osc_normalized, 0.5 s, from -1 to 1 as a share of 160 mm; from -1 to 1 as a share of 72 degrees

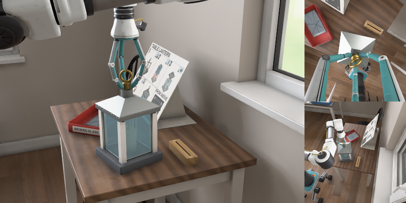R 365 -540 263, 0 0 -100, -100 2 0, 27, tips 0 -21 200, 17 10 200, -17 10 200. Base. Camera -696 -254 605, 89 -31 -35, -33 -94 -1

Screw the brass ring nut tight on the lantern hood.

[0.002, -0.001, -0.001, -0.002, -0.002, -0.164, 0.95, 0.000, 0.098, -0.035, -0.120, -0.072, -0.054, 0.116, -0.066, -0.050, 0.000, 0.000, 0.000]
